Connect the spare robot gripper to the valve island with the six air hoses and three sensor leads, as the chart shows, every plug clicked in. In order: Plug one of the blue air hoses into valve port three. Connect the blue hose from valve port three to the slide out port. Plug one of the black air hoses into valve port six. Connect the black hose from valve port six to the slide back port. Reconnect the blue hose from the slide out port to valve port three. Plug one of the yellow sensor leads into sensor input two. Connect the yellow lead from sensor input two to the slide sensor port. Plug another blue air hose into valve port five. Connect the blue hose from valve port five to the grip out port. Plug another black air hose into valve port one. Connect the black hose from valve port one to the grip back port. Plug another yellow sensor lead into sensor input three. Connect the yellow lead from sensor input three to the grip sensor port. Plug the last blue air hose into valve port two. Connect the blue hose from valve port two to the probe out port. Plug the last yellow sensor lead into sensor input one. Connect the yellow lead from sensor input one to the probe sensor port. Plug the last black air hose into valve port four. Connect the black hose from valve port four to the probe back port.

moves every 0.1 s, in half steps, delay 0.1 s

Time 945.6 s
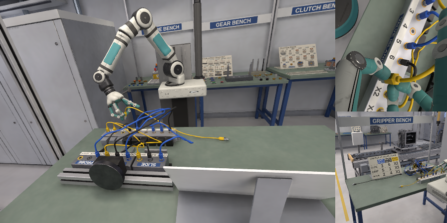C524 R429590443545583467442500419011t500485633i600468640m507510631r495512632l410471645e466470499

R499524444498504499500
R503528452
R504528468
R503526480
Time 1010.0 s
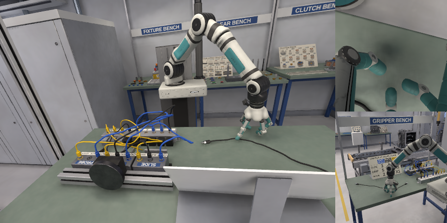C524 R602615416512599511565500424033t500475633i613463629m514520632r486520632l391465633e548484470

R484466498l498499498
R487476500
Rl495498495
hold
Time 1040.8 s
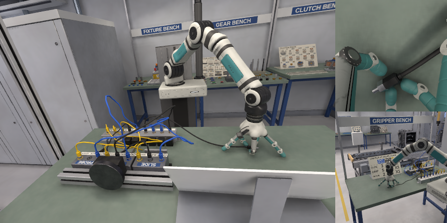C524 R582620387500600500532500595029t500478633i611464631m513518633r487518633l387464629e543494458

R498498503t500505500m497496500r503496500
Rt500505500m497496500r503496500
Rt500505500m497496500r503496500
Rt500505500m497496500r503496500
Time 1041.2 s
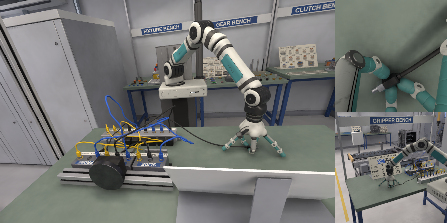C524 R582620387500600500532500595016t500484633i611464631m509513633r490513633l387464629e543494458

Rt500501500m500499500r500499500
R499500502t500503497i501500499m499498497r502498497l501500501
Rt500506494i498501502m497495495r503495495l503501503
Rt500508493i495502505m496494494r504494494l506502505
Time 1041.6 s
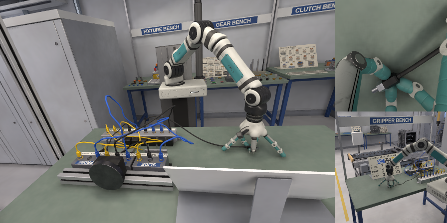C524 R582620387500600500532500595013t500486632i610465632m508512632r492512632l389464631e543494458

Rt500507495i493502506m496494496r504494496l506502505
Ri492502506l506502505
Rr503495497l506502505
Ri493502505l506502505
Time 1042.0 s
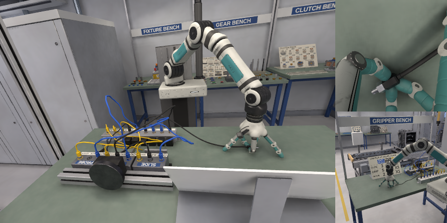C524 R582620387500600499532501595013t500486632i606466635m508512632r492512632l394466635e543494458

hold
R498498503t500510493i494502505m496493495r504493495l506502504
R498492503m496492494r504492494l506502504
R494478505502502501500i494502504l506502504
R484464508502502504500i496501503l507502504
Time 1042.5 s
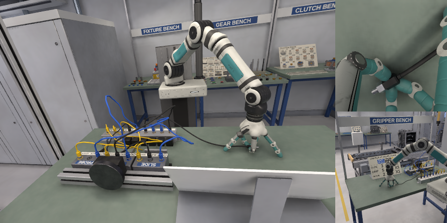C524 R582619387500600499532501595012t500486632i602467639m508512632r492512631l399467638e543493459

R470448517501504508500t500510492i498501502l507502504
R455440529501506516500i497501502l507502504
R445434539503508522500i499500500l506502503
R438432546503510525500l505502503
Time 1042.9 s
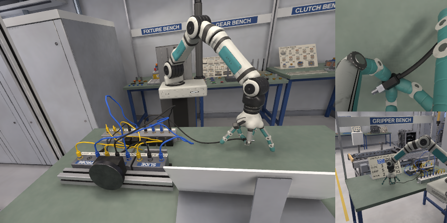C524 R574608392491600501536503593012t500486632i598468642m508512632r492511631l407470643e540484465

R432432547503510525500i499500500
R432432547502510527500i496501502m496491494
R432434547502510527500i495502503
R432434547501510528500
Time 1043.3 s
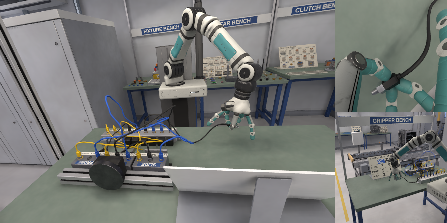C524 R558592403471596504542509590012t500486632i594469643m508511632r492511631l410471645e535474474

R433436545501512528500i496501502
R437438543499514527500
R445448536495522524500
R457464530486534519500
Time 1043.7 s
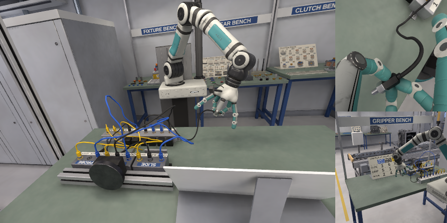C524 R546581411456590507548517586012t500486632i591470644m508511632r492511631l411471645e531468482

R470480523478546513500i498501501r503492495
R482492517470556510500
R488500516467562507500
R492502517465562506500
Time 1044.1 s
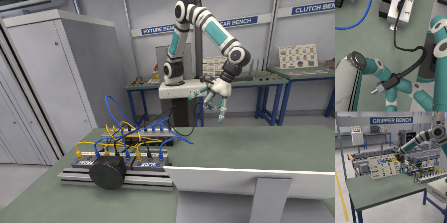C524 R540577415451587507573536558012t500486632i590471645m508511632r492511631l411471645e529466485

R492502517465562506500
R492502517465564506500
R491502516465564506500
R491502516465564506500
